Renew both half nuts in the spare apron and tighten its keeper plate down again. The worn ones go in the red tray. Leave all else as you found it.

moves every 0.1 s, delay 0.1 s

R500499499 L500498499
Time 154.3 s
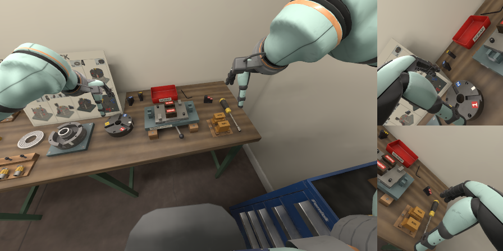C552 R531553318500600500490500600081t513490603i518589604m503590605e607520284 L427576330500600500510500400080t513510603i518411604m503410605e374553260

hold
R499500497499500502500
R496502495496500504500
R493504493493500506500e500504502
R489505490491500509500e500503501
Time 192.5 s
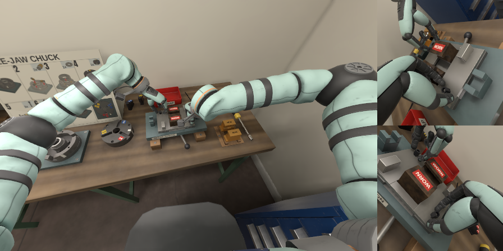C554 R501599326500600499478501597009t513524605i513555605m505536562e583540303 L469598338499600500402499521009t513476604i513445605m506463560e404564285

R500498499501554499500 L500499498500554501500
R500497499501538499500 L501498499500538501500
R500497499500516499500 L501498498501515501500m500500501
Lm500500501
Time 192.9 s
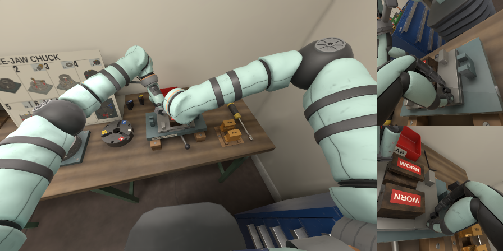C554 R501599326499600500541500591009t513524605i513555605m505536562e563530306 L470599338501600500435501576009t513476604i513445605m506463561e423558293

R500498498500500499500
Rt500501500i500498500 L500498499500500501500i500499500
Rt500505500i500495500 Lt500496500i500503500
Ri500495500
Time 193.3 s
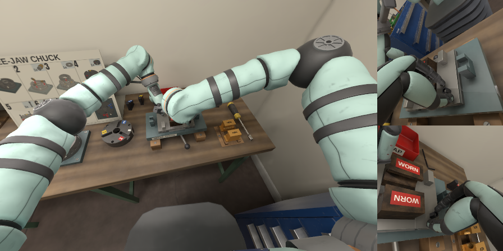C554 R501598326500600500542500591008t513525605i513554606m505536562e561529306 L469598338500600500435500576009t513476604i513444605m506463562e423558294

Rt500505500i500494500
Rt500505500 Lt500496500i500503500
Rt500505500i500499500 Lt499496500i500503500
Rt500503500 Lt499501500i500503500
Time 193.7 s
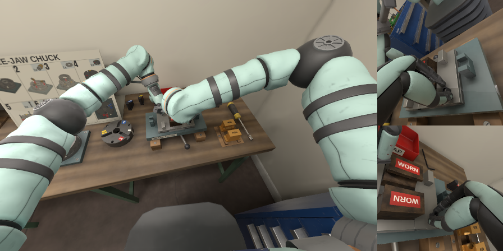C554 R501598326500600500542500591001t513530605i513550606m505536562e561529306 L469598338500600500435499576004t513472605i513448605m506463562e423558294

Rt500504499i501492498 Li500504501
Rt501507497i502488496m500500498
Rt501510496i503485495m501500497 Li500505500
Li501507499
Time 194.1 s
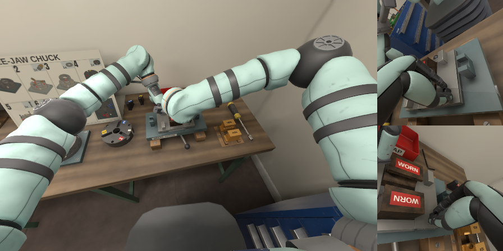C554 R501598326500600500542500591000t513531605i513549606m505537562e561529306 L469598338500600500435499576003t512473605i513451606m506463562e423558294

Rm500500497 Lt501495499i501506498
Rm500500497 Lt501491498i502509497m500500498
Ri501487495 Lt501488497i502512495m500500497
R500498499500499500500 L499499499500499500500
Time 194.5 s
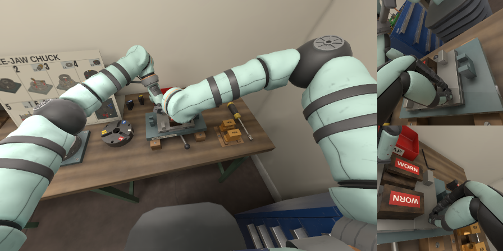C554 R501598326500600500542500591000t513531604i515549606m505537558e561529306 L469598338499600500435499576001t513472604i514453606m506463561e423558294

R500499499500484500500m500500497 L499498498500484500500i502513495m500500497
R500499498500463500500 L499498498500463500500i502512496
R500498498500452500500 L499499499500452500500m500500497
R500499498500449500500t502510496m500500498 L499498499501449500500t503490497
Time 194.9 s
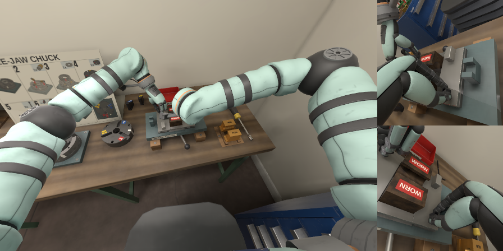C554 R501598326500600499506501600000t513531604i513549606m505537555e569534306 L469598338499600500412499548000t511471604i513453606m506463558e415560291

R500499498500449501500e544519487 L499498498501449499500
R500499498500449501500 L499499498501449499500m500500498
R500498498500448501500m500501499 L499499499501448499500
R500498498500448501500 L499498498501448499500e482495488
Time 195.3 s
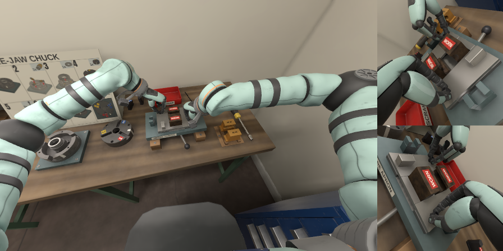C554 R501598326501600499434501575000t513532604i513549606m505537554e588542301 L469598338498600500404498472000t511471604i513453606m506463555e398563282

R500498498500449501500 L499498497500449499500i502513495m500500498
R500498498500449501500 L499499497500449499500
R500498499499449501500 L499499497501449499500
R500498498499449500500 L500498498501449500500
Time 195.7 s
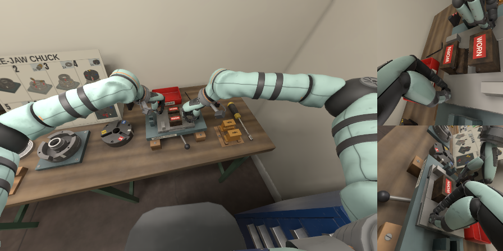C554 R501598326501600500400501507000t513532604i513549606m505538553e592545299 L469598338499600499452499412000t512469604i513452606m506463553e394560279

R499498498500448500500 L500498498501448500500
R499498498500449501500 L500498497501448500500
R500498497500449501500 L500498497500448500500
R500498497500450500500 L501498497500449501500
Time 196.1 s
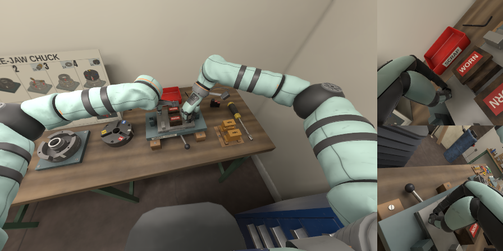C554 R501598326500600500425499434000t513531604i513548606m505538553e580552303 L469598338501600500528499404000t513470604i513452606m506463553e403555286

R500498497500465499500 L501498497501465502500
R500498498501485499500 L501498497501486501500
L500498497
R501498498 L501498497500499500500
